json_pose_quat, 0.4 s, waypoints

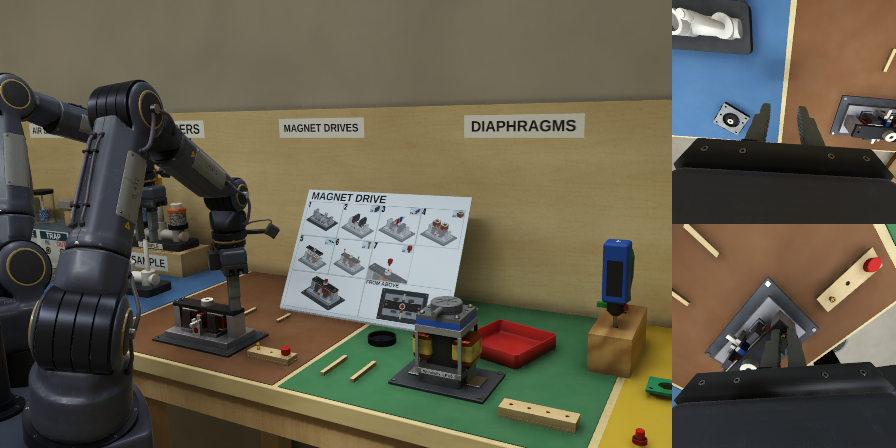R 432 50 88, 0 0 -100, -35 -94 0, 8. L 402 400 182, 0 0 -100, 35 -94 0, 35. Base. Camera -184 -1082 499, 60 77 -20, 78 -62 -4
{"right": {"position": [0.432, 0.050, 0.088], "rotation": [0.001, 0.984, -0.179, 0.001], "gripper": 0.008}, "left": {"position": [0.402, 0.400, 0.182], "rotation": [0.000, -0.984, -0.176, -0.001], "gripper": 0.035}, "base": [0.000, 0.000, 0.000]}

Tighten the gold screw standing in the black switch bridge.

{"right": {"position": [0.432, 0.051, 0.088], "rotation": [0.002, 0.813, -0.582, 0.000], "gripper": 0.005}}
